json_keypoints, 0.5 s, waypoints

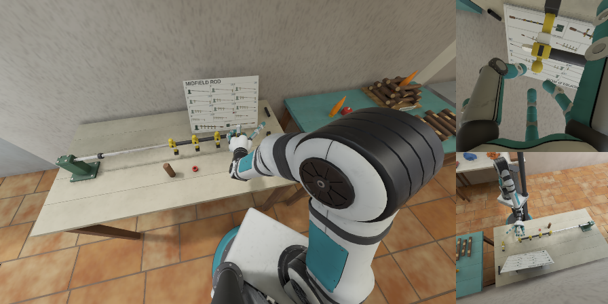R 464 403 988, 87 41 -27, -17 76 62, 39, tips 0 -28 146, 111 -36 130, 16 22 146, -16 22 146, -112 -36 130. Base. Camera 3 222 1563, 48 26 -84, 48 -88 0
{"arm": {"points": [359.0, 354.4, 1020.2, 468.6, 380.8, 969.5, 458.8, 426.0, 1006.3], "thumb": [0.0, -27.6, 146.5], "index": [111.4, -36.3, 130.2], "middle": [16.3, 22.4, 146.2], "ring": [-16.4, 22.1, 146.4], "little": [-112.0, -36.5, 129.8]}, "base": [0.0, 0.0, 0.000]}

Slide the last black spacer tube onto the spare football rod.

{"arm": {"points": [362.9, 349.3, 1072.8, 457.1, 363.1, 993.9, 476.3, 388.6, 1043.3], "thumb": [0.0, -27.5, 146.5], "index": [112.9, -36.5, 128.8], "middle": [16.4, 22.0, 146.1], "ring": [-16.6, 22.2, 146.5], "little": [-112.3, -36.6, 129.4]}, "base": [-0.1, 0.1, 0.000]}
